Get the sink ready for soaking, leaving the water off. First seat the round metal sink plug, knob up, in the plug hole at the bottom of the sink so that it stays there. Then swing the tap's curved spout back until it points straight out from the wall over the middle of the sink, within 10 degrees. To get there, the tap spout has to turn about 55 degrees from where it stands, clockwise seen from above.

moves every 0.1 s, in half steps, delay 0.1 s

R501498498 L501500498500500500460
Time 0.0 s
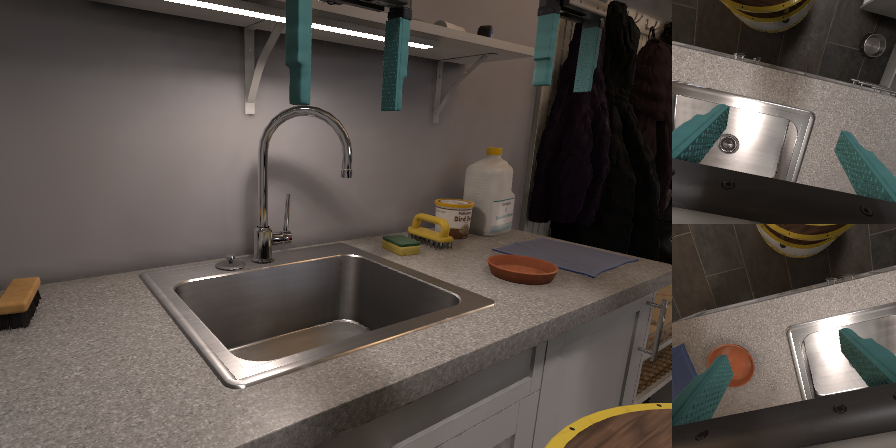C512 R586480429500600500418500443110e636434359 L501493372500600500418500443110e548434298

L495508512502500501460
L484520531506500505460
L472534555510500506500
L464544571514502509500
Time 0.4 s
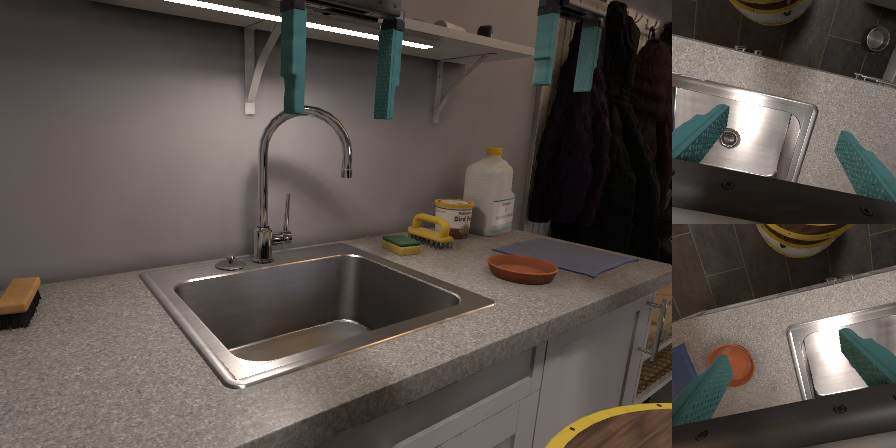C512 R586480429500600500418500443110e635434360 L498497379498600504418500443089e546434301

L459550580515502510460
R503500497 L460552581517500511478
L459550583517500511500
L459550583517500511500
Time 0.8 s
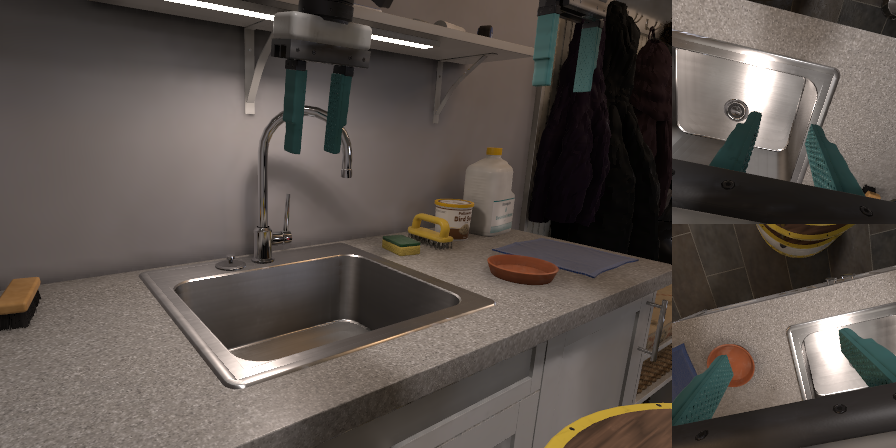C512 R586480429500600500418500443110e636434360 L490507395491599513418500443048e541436309

L459550583517500511500
L459550583517502511500
L459550583517502511500
L459550583517500511500
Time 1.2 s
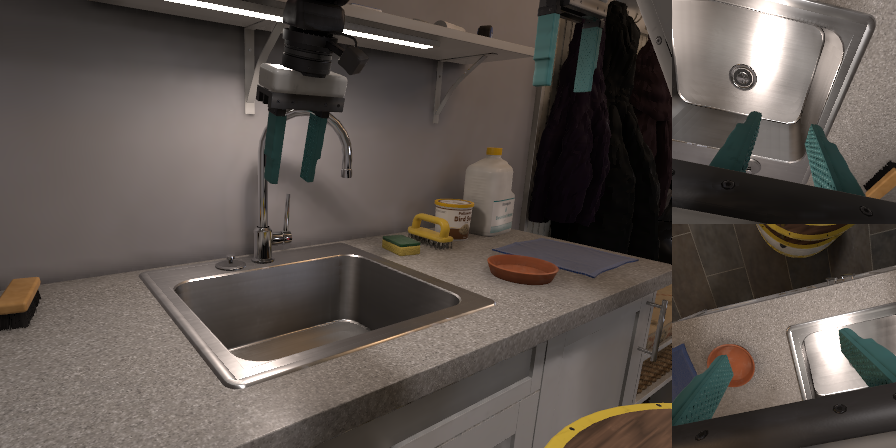C512 R586480429500600500418500443110e636434359 L481519413484596524417500444048e535440320

L459550583517500511500
L456548583517500511500
L457548582517502511500
L457548582517502511500
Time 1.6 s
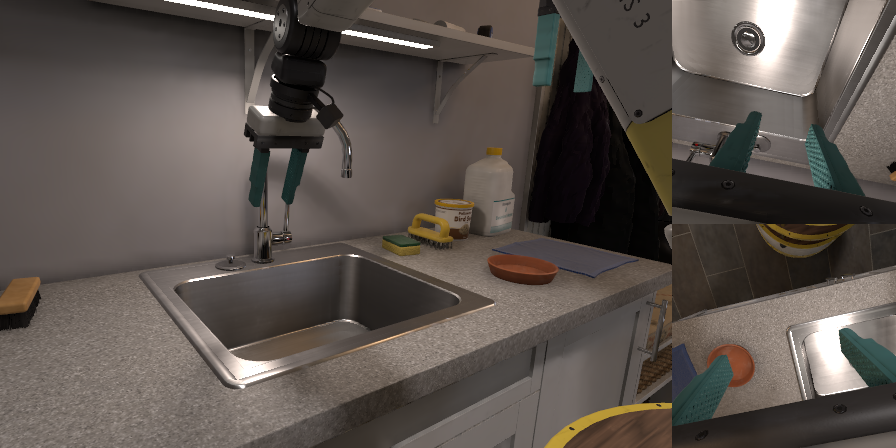C512 R586480429500600500418500443110e636434359 L470531434476591535417500444048e528448335

L457550582517500511500
L459550583517500511500
L459548583517500511500
L457548582517500511500
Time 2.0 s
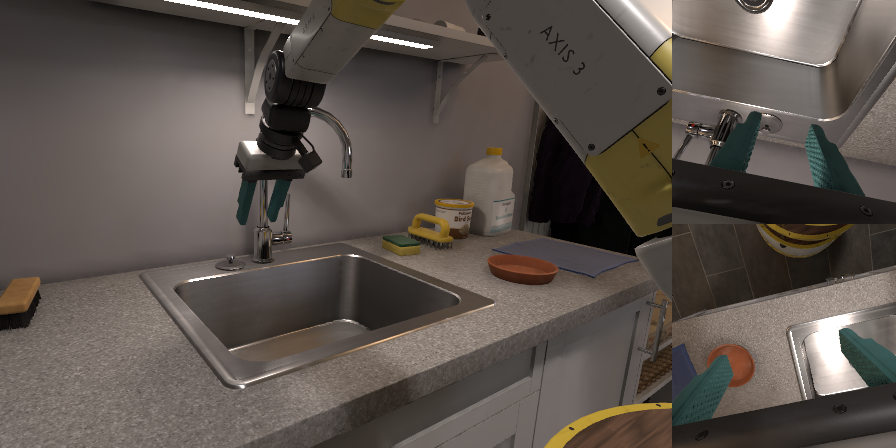C512 R586480429500600500418500443110e636434359 L462541450471585544417500445048e524455345

L457548582517502511500
L459548583517502511500
L457546582515500510500
L460544579515500510500
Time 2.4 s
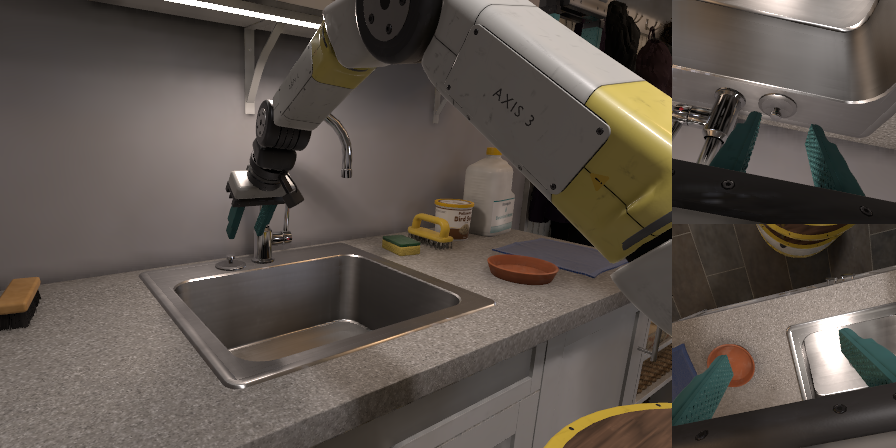C512 R586480429500600500418500443110e636434359 L452554471465576554416500445048e517474361

L465538567515500510500
L472530552512500507500
L483516533509500505500
L493506512
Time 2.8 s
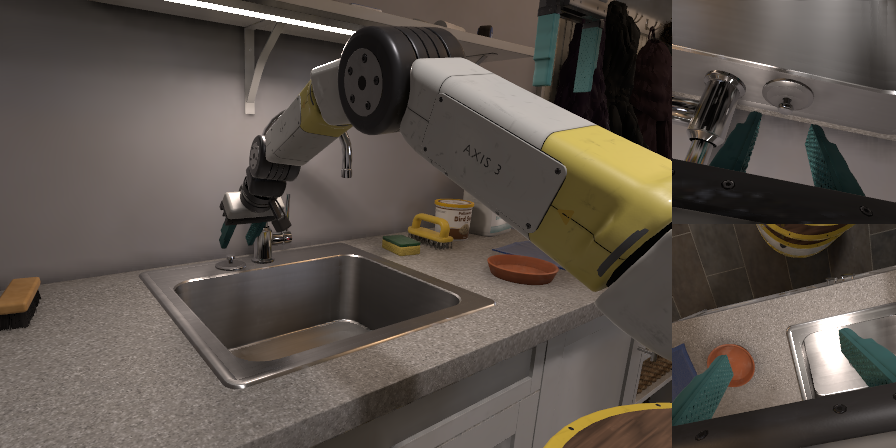C512 R586480429500600500418500443110e636434359 L446561483461570560416500445048e515487369

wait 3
L501498498
hold
L503496497
hold
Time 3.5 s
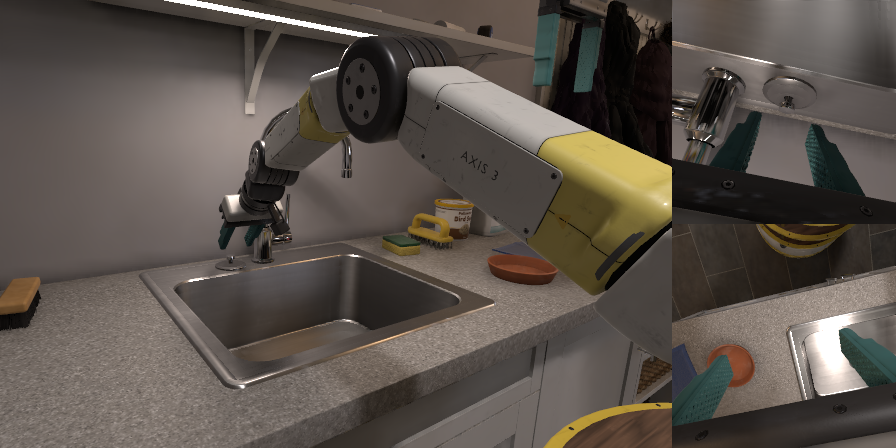C512 R586480429500600500418500443110e636434359 L445561484461570560416500445048e515487369

hold
hold
L494514508
L487528515
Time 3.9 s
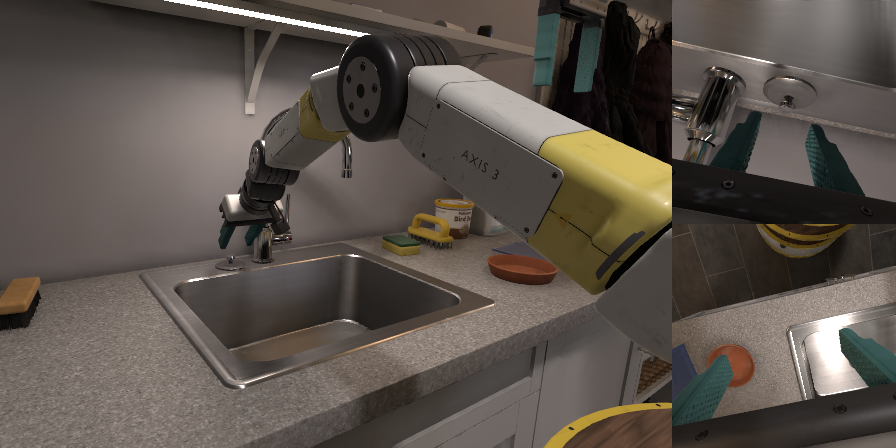C512 R586480429500600500418500443110e636434359 L445561483461569560416500445048e515487369

L485536518
L486534520
L489528517
L491520511
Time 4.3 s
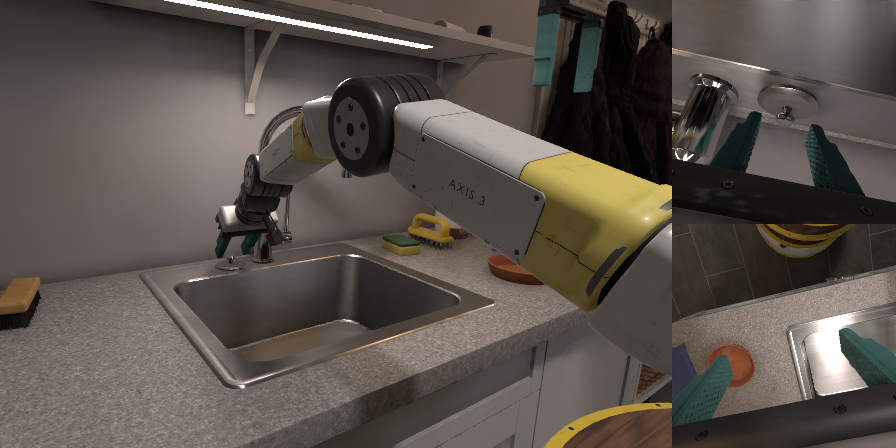C512 R586480429500600500418500443110e636434359 L442569488461570560416500445048e512500374

L496508505
hold
hold
hold
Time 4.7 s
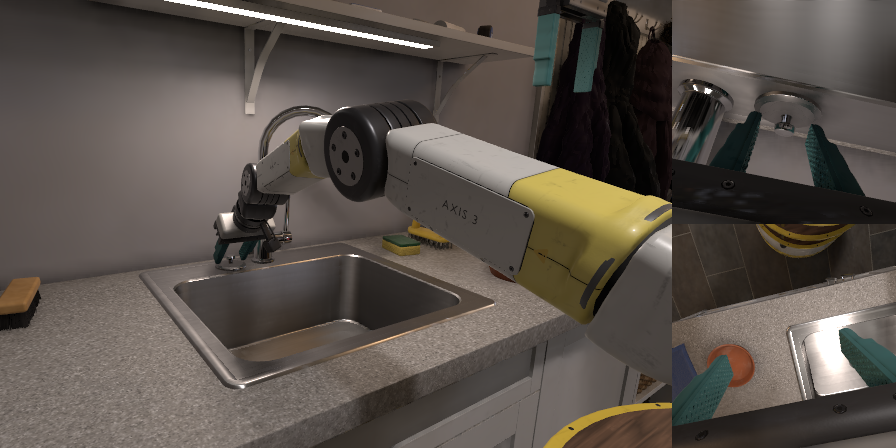C512 R586480429500600500418500443110e636434359 L441571490461569560416500445048e512503375

hold
hold
L502498494
hold
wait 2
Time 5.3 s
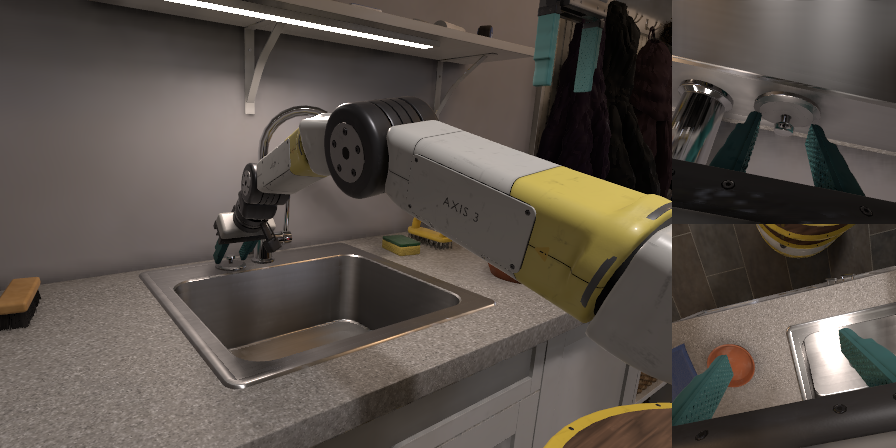C512 R586480429500600500418500443110e636434359 L441571489461569560416500445048e512502374

L501498498500500500460
L501498498500500500460
L503498497500500500460
hold
L501498496500500500462
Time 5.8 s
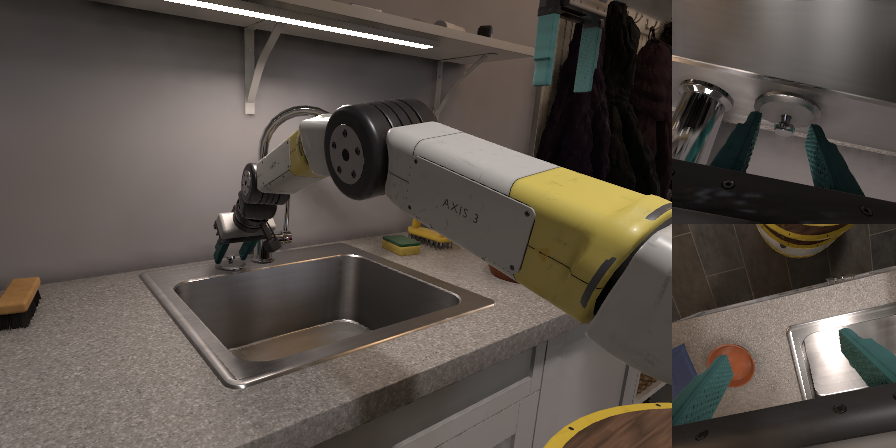C512 R586480429500600500418500443110e636434359 L441571490461570560416500445038e512502374

hold
L500494497
L504476495
L509456492502502501500
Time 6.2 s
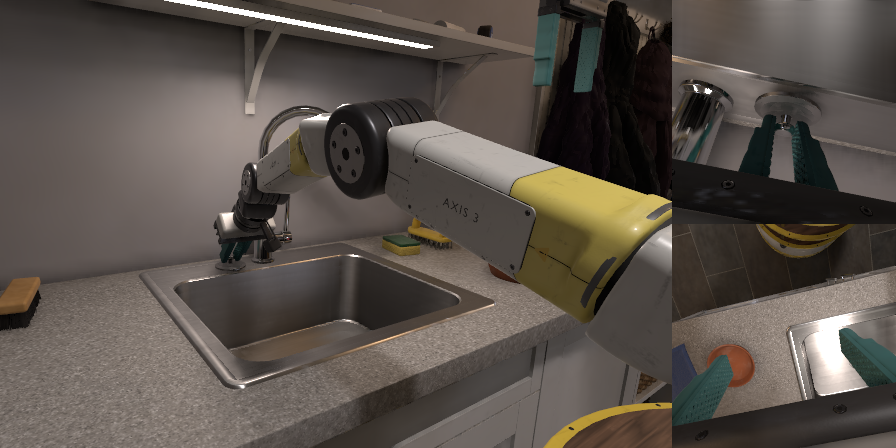C512 R586480429500600500418500443110e636434359 L441571489461570560416500445019e512501374

L524446484502506501500
L538450477500514500500
L547470472498524499500
L551490470498532499500
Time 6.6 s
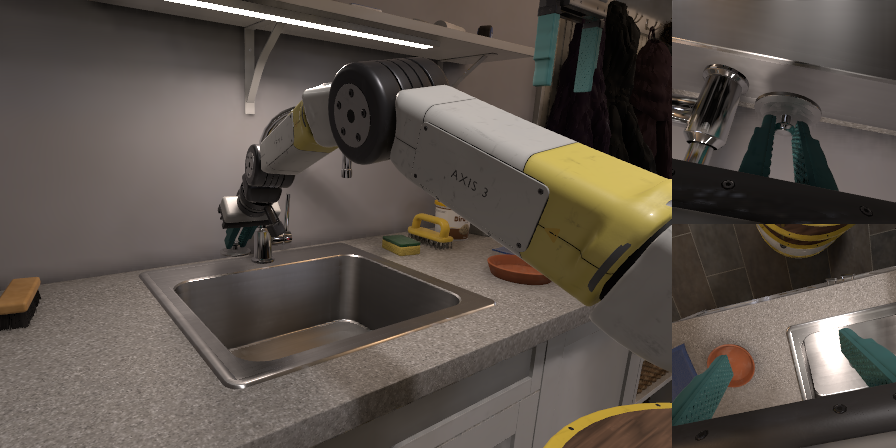C512 R586480429500600500418500443110e636434359 L447560486465569563412500452019e511488367

L558502468500536500500
L564504465500538500500
L564508465501538498500
L560512467500538497500
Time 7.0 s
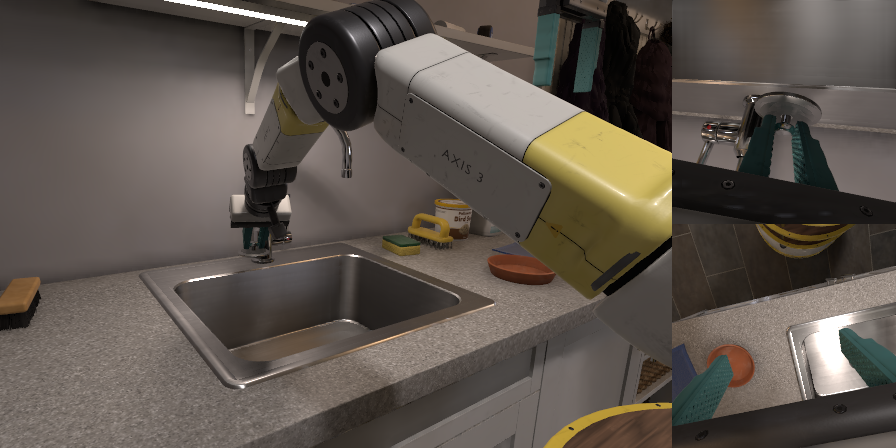C512 R586480429500600500418500443110e636434359 L459561479482569570403499476019e502482353

L555518468500538497500
L553522469500538500500
L549526470500538500500
L547532472501536498500
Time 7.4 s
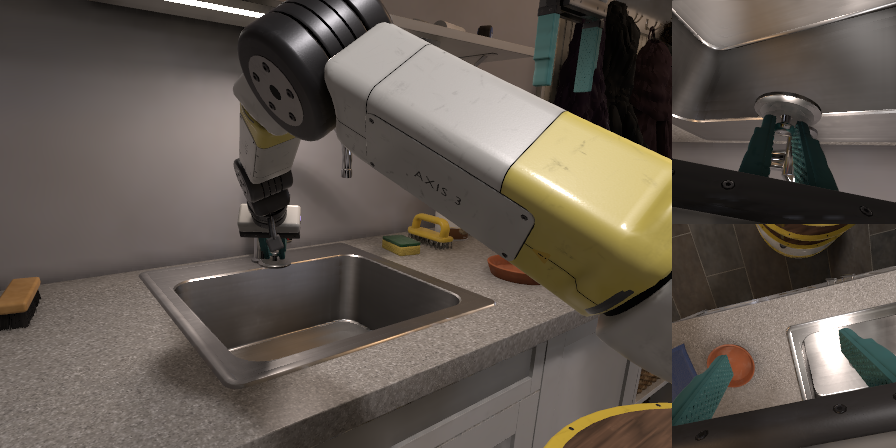C512 R586480429500600500418500443110e636434359 L471565473502570572400499504019e491487343

L549550470501524498500
L550568469500512500500
L544584472
L533596476
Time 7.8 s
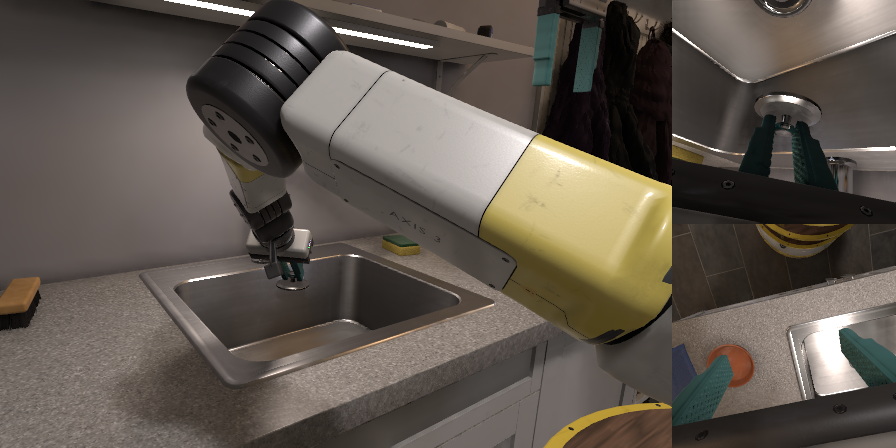C512 R586480429500600500418500443110e636434359 L480575467513569571402499519019e486492340

L523598482
L516592487
L512572492
L508548494
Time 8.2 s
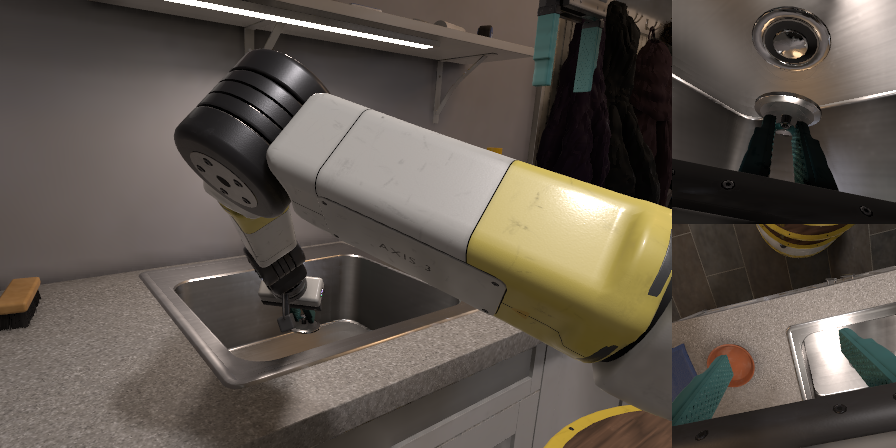C512 R586480429500600500418500443110e636434359 L486599463514569571402500520019e482504342

L504524495
hold
hold
hold
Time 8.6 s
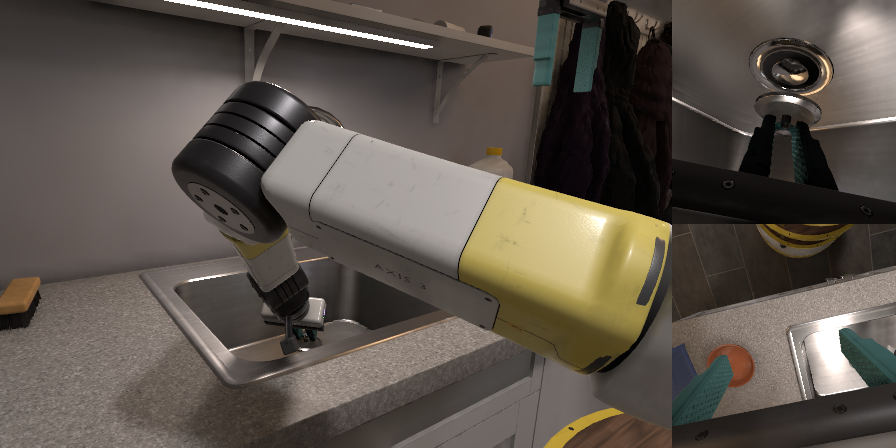C512 R586480429500600500418500443110e636434359 L487604463514569571402500520019e482506342

hold
hold
L502496501
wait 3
L501516496
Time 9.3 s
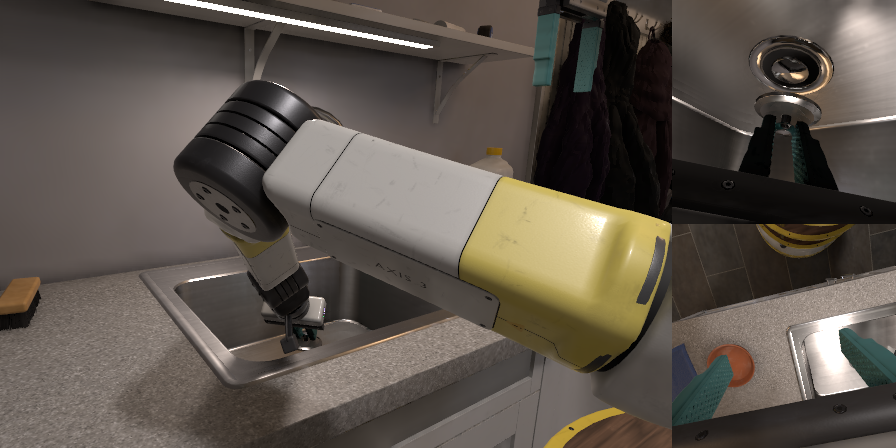C512 R586480429500600500418500443110e636434359 L487603463514570571402500519019e482505343

L504536493
L504542493
L504538493
L502528494
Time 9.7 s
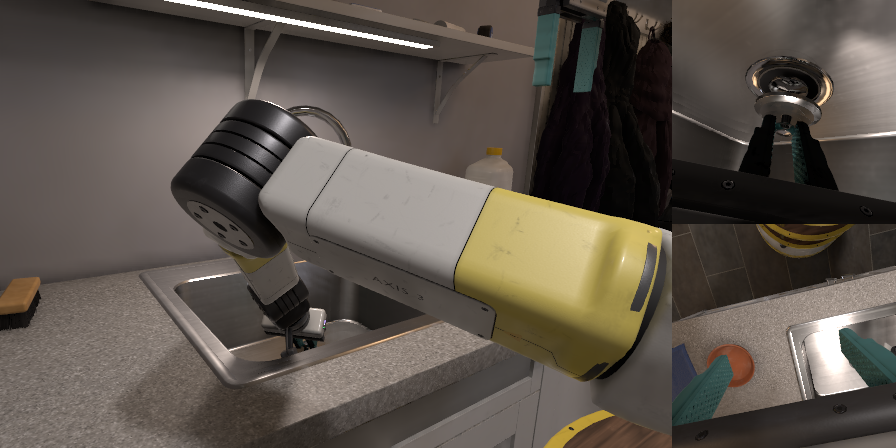C512 R586480429500600500418500443110e636434359 L487611462514570571402499520019e481511343

L504520495
L504516495
L504514495
L504514495498500499500
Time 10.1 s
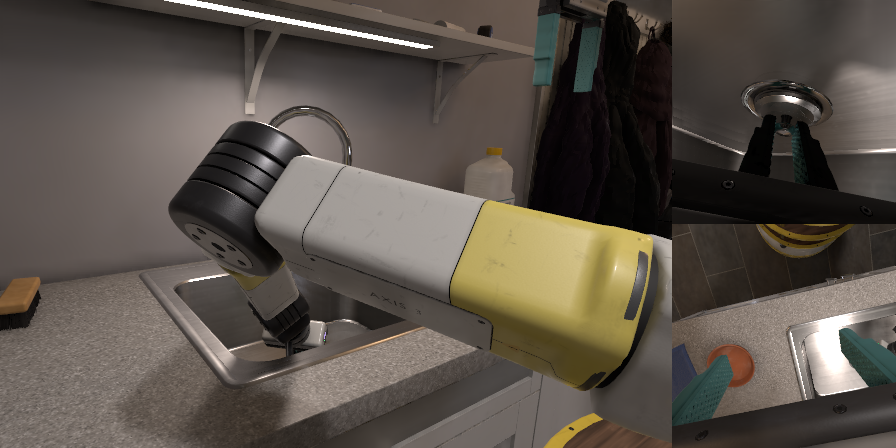C512 R586480429500600500418500443110e636434359 L487614462514569571402499519019e480514343

hold
hold
R501500498500500500460 L504508495497500500525
R501498498500500500460 L504502495
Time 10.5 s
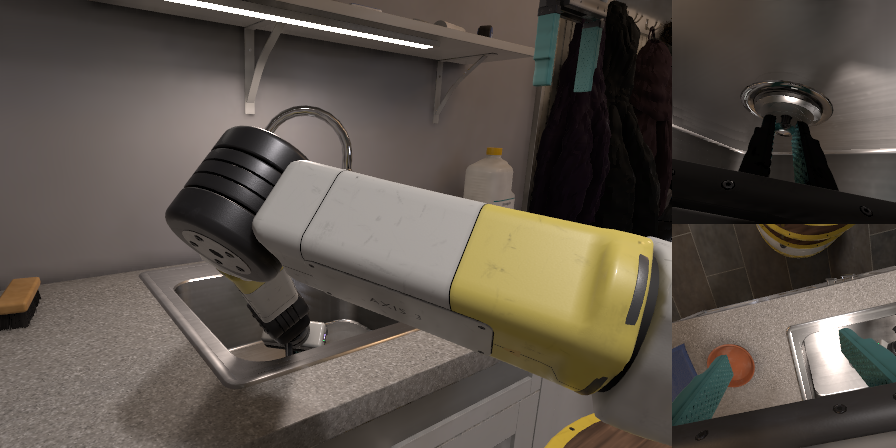C512 R586480429500600500418500443110e636434359 L487614462514568572402499519019e480514343

R501498498500500500460
R498500499502500501500 L502498494
R484508516505496507462 L504478493
R466518537510490513500 L501450493
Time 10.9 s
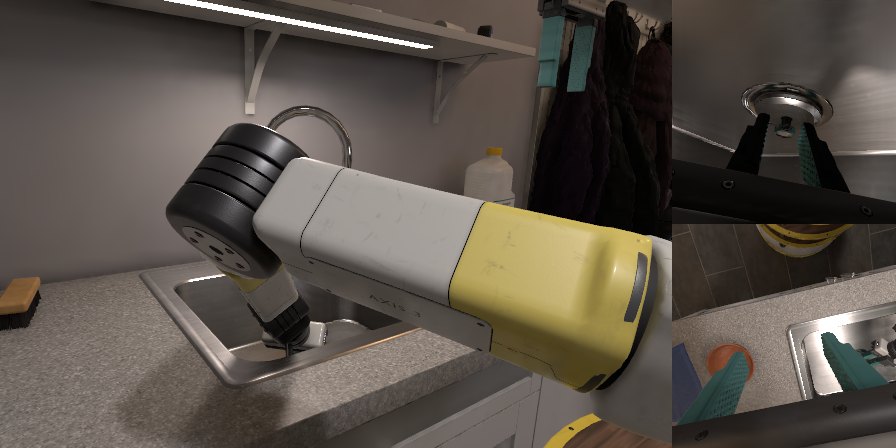C512 R585480430499600501418500442066e636434359 L487614461514569571402500519042e480514343

R447528557514486517500 L499422489
R432532571519482521500 L496402483
R426536579521482525500 L492394475
R425536580522482526500 L489398467
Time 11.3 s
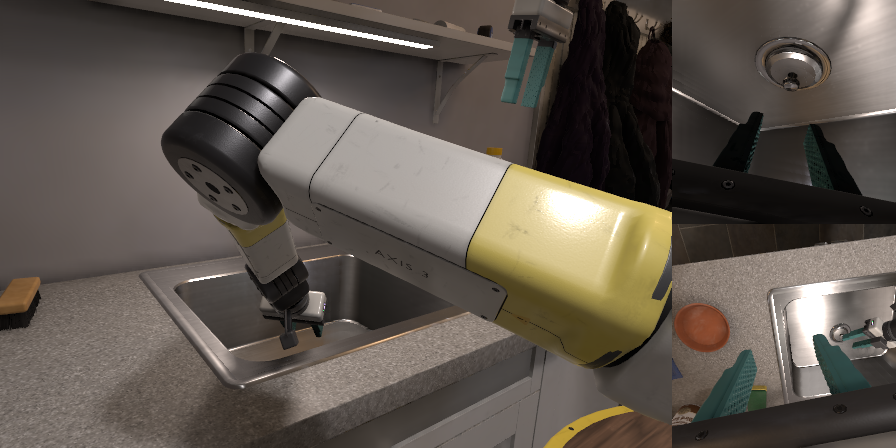C512 R572487444485598510426496433060e632434364 L486596458513569571402499519044e482501339

R425534580522480526500 L484402457
R423534579522480526500 L482410450498498499500
R423534579522480526500 L480428452493488496500
R426532576522480526500 L481450458487478494500
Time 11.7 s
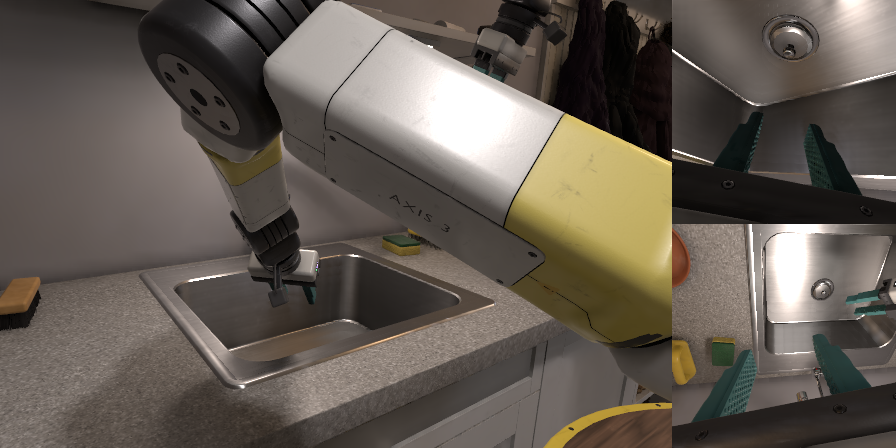C512 R555495461465591521437494422060e628436371 L482576449512570570401500517044e484485327

R431530573521480528500 L481462460482472493500
R436526566521480528500 L479464456480468493500
R441522558522480529500 L477462452481468495500
R445520550522482526500 L477464447481468495500
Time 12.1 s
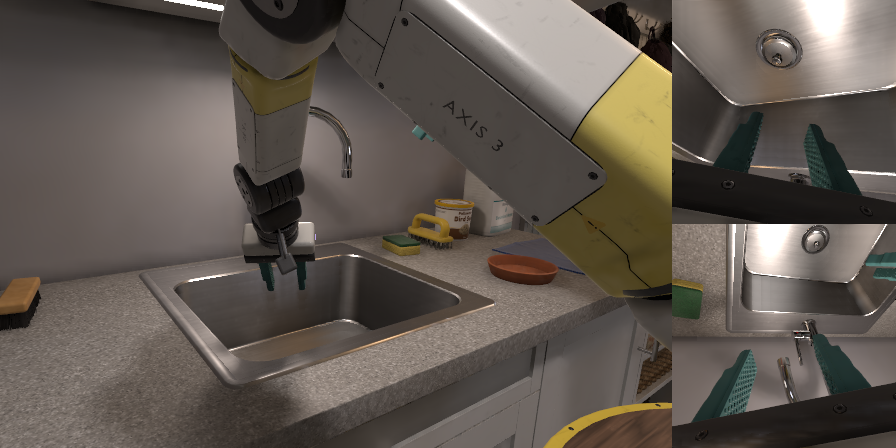C512 R539502478442577527453495412060e624441384 L477567438500579561401506491044e499464326

R449518548519484524500 L474466441481468495500
R446520549517486520500 L472466437481468495500
R438526555511492512500 L470468433481470495500
R432530555 L470468430481470495500
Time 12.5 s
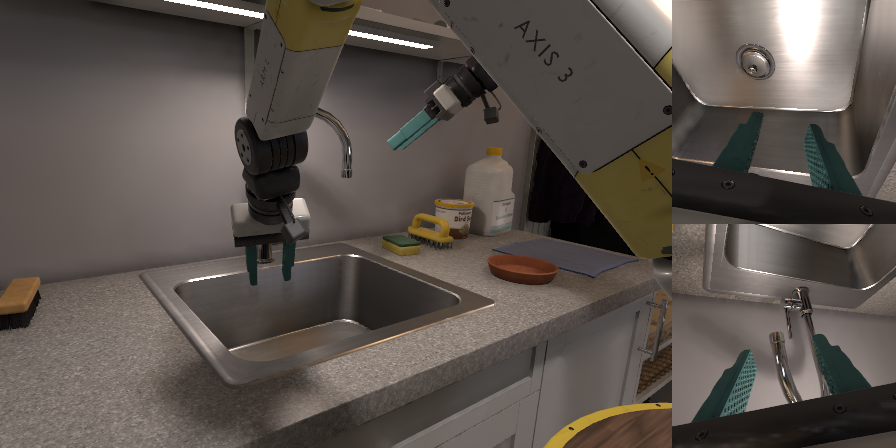C512 R528507488430566529462500408060e622446392 L472560427491586550405508470044e508456325

R440528543 L468470429480468493500
R455520525 L470468430481468492500
R478508510 L468466429481468495500
L470468427481468495500
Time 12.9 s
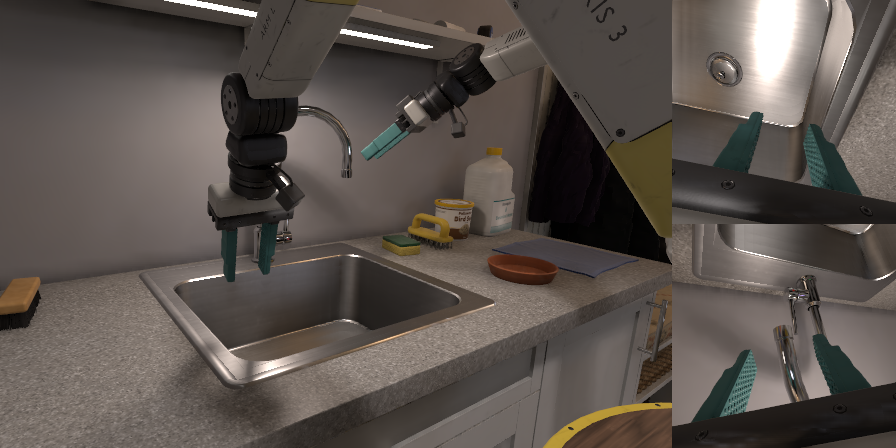C512 R516513497430565529462500407060e613456404 L463553410485594532417506444044e518448322

L473468430481470495500
L473472436481472495500
L480476449485478496500
L487482463490484497500
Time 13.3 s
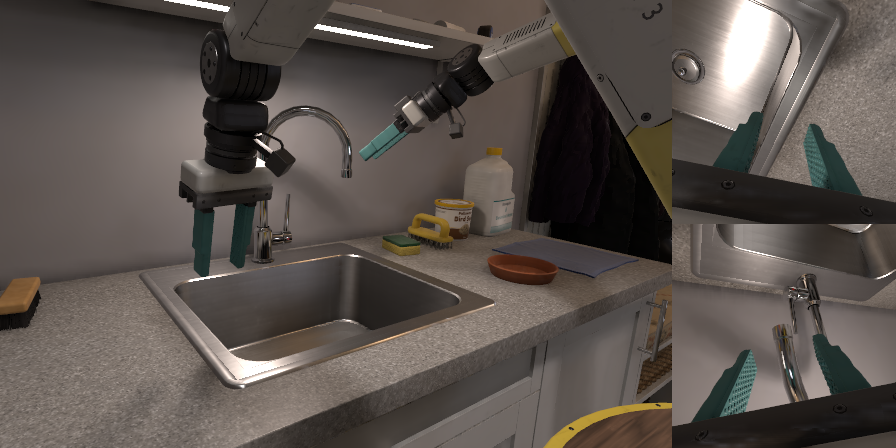C512 R516512497429565529462500407060e613456404 L458547397484597518430502429044e520447321

L494490479494490498500
hold
L501500498
hold
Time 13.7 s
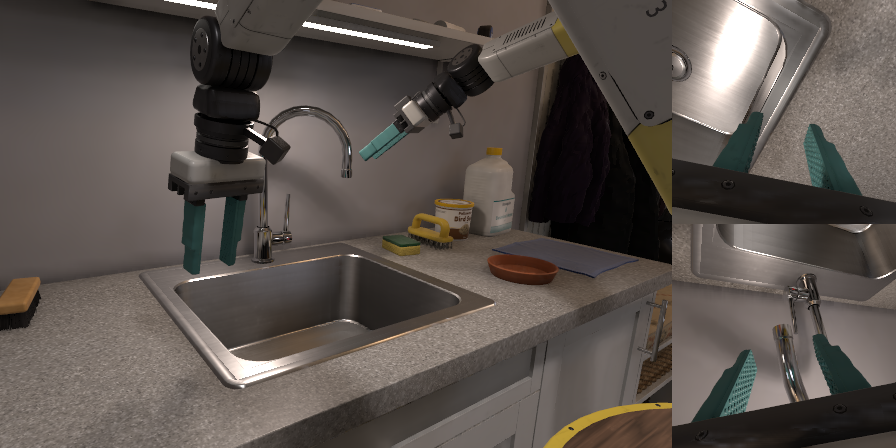C512 R516512497429565529462500407060e613456404 L457545394485598514434500425044e521446321

hold
hold
R503498497 L503500497
R504496495
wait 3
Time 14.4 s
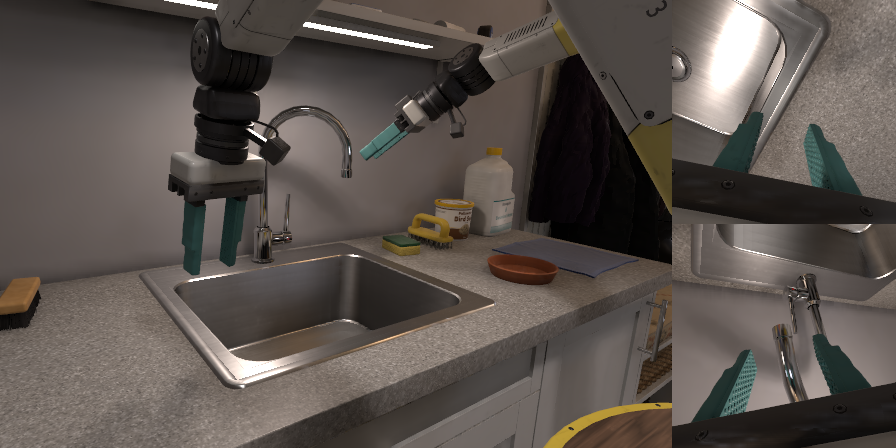C512 R517512497429565529462500407060e613455403 L457546394485598514434500425044e521446321

R481508507
R459518515
R448524519
R449522517
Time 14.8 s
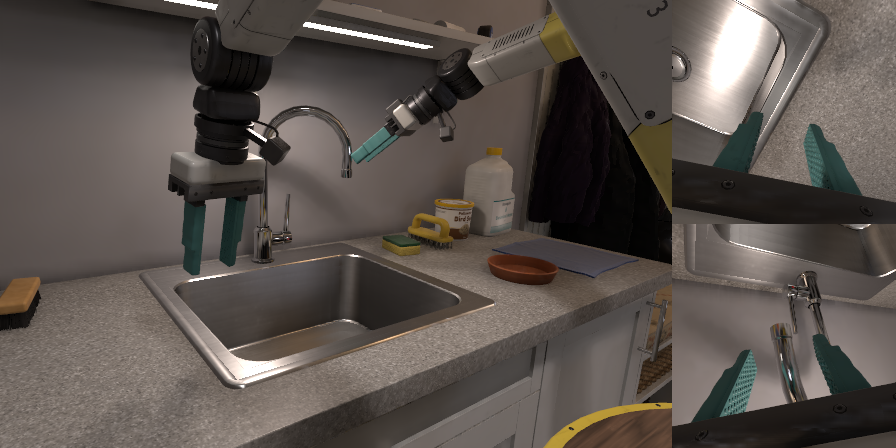C512 R511515499430565529462500407060e610458406 L457546394484598514434500425044e521446321

R459518515
R471512510
R488506505
R497500500
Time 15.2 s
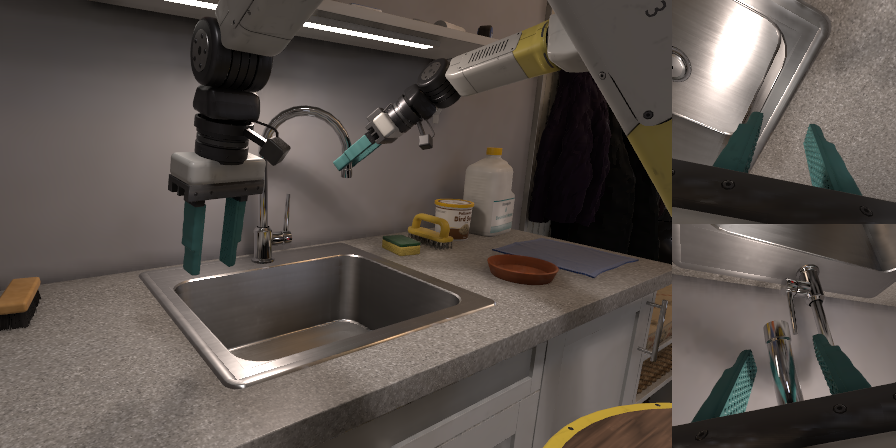C512 R502519502430565529462500407060e602465410 L457546394484598514434500425044e521446321

hold
hold
R501498498500500503460
R501498498500500503460
R503498497500500500460
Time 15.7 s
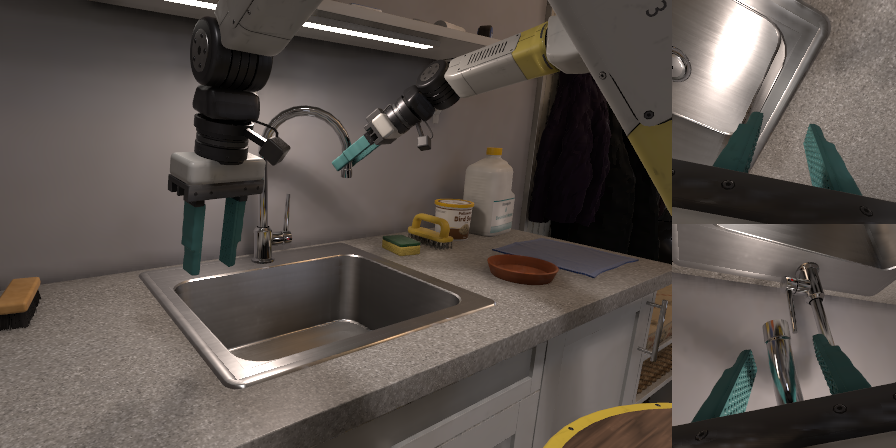C512 R502519503429564529462500407054e602466411 L457546394485598514434500425044e521446321

R503498497500500500463
hold
R501498498500500500500
hold
hold
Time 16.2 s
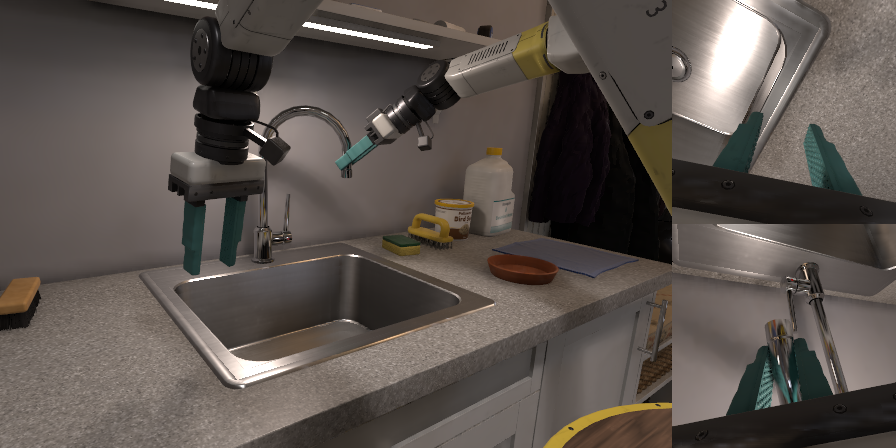C512 R502519503429564529462500407023e602466411 L457546394485598514434500425044e521446321

R502498491500504500500
R501498480500512500500
R498498465500522500500
R497500451500530500500
R492500441500532500500
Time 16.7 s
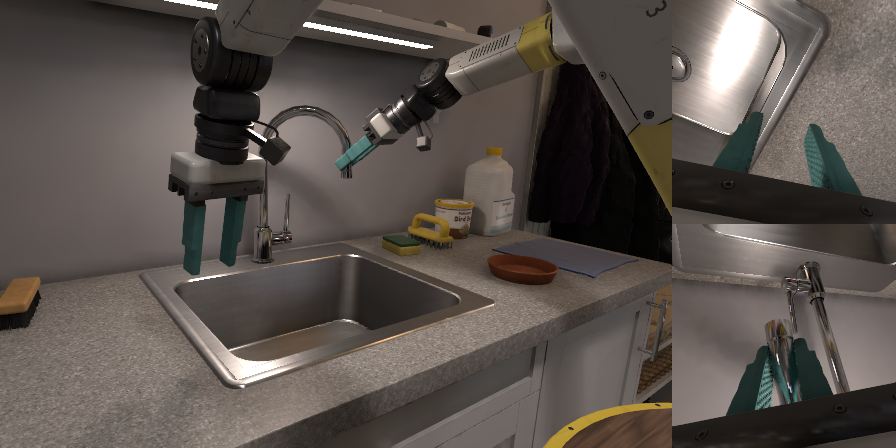C512 R502519498433564538451500413023e601457401 L457546394485598514434500425044e521446321

R489500441500534497500
R485502443500536497500
R481502445500536500500
R479502448500536500500
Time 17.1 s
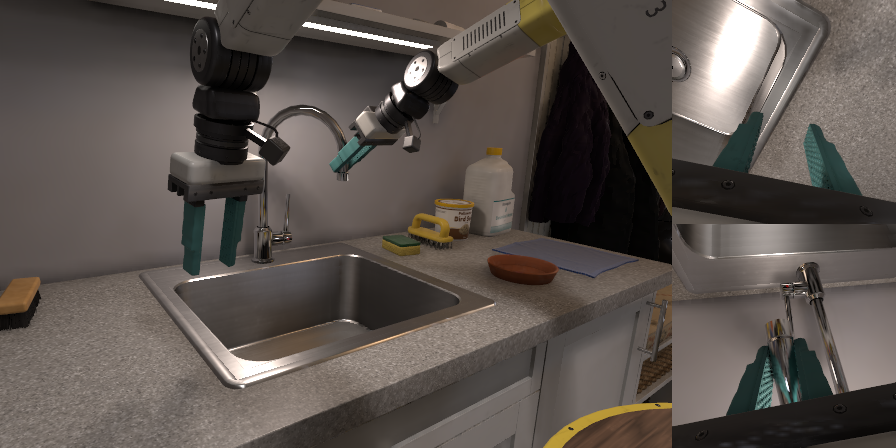C512 R499519486446564554429500429023e589449380 L457546394485598514434500425044e521446321

R474504450498536499500
R470504451498536499500
R468502454500536500500
R465502458500536500500
